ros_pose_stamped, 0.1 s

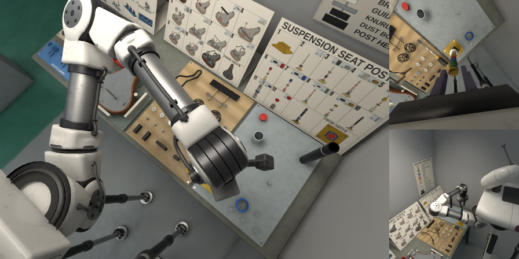R 468 -206 276, 0 0 -100, -58 -81 0, 34. Base. Camera 423 -233 790, 19 26 -95, 60 -80 -9
pose: {position: {x: 0.4683, y: -0.2058, z: 0.2763}, orientation: {x: 0.952, y: -0.305, z: 0.002, w: 0.002}}
gripper: {position: 0.0336}
base: {forward: 0.0000, left: 0.0000, turn_left: 0.000}

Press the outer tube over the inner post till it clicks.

pose: {position: {x: 0.4683, y: -0.2058, z: 0.2763}, orientation: {x: 0.999, y: -0.053, z: 0.002, w: 0.001}}
